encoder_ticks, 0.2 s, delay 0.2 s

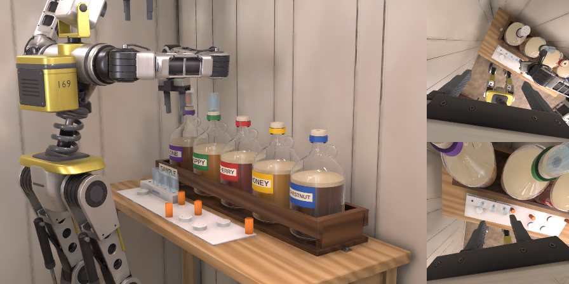R joints 88 26 -83 103 87 -95 66, 424 -61 331, 5 1 -100, 17 -99 0, 51. L joints 150 12 -126 57 -33 110 -144, 427 123 671, 0 0 -100, 0 -100 0, 110. Torso joints 462. Base. Camera -1051 -1481 589, 75 63 -18, 64 -77 -1
3045,2346,1107,3215,3034,963,2798,51,3758,2182,611,2693,1678,3302,404,110,462,0,0,2048

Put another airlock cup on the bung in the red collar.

2944,2261,1039,3157,2934,1045,2794,51,3758,2183,611,2696,1678,3301,405,110,462,0,0,2048
